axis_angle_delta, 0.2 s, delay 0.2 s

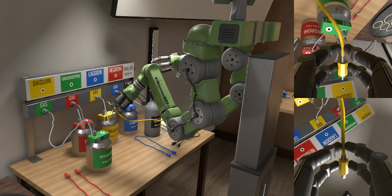R 484 -82 509, 84 47 -27, -26 79 56, 3, tips 18 -8 148, 18 10 148, -18 15 146, -18 -13 146. L 507 192 329, 53 40 -75, -39 90 20, 3, tips 18 8 147, 18 -11 148, -18 -14 146, -18 14 146. Base. Camera -364 1119 767, 57 -77 -28, -80 -60 4

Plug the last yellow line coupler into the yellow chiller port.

right position: 2.3 -0.2 4.9; rotation: 0.99 0.12 -0.03 28.9; gripper: 0.0; thumb: 0.0 2.0 -1.0; index: 0.0 -2.7 -1.5; middle: 0.0 -2.3 -1.1; ring: 0.0 2.2 -1.1
left position: 2.8 -0.3 7.9; rotation: 0.84 0.09 -0.54 25.1; gripper: 0.0; thumb: 0.0 -1.9 -1.0; index: 0.0 2.7 -1.4; middle: 0.0 2.3 -1.1; ring: 0.0 -2.3 -1.1
base: 0.0 0.0 0.0
